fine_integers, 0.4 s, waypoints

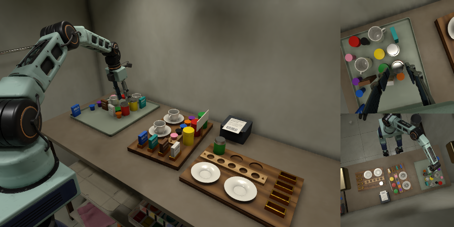R 664 328 892, 17 0 -98, -2 -100 -1, 55. Base. Camera -110 -559 1424, 71 52 -49, 58 -81 -1
66448,32768,89188,-31248,288,-2733,5518,0,0,0

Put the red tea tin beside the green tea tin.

66536,32707,84236,-31335,278,-2708,5519,-4,-5,-1
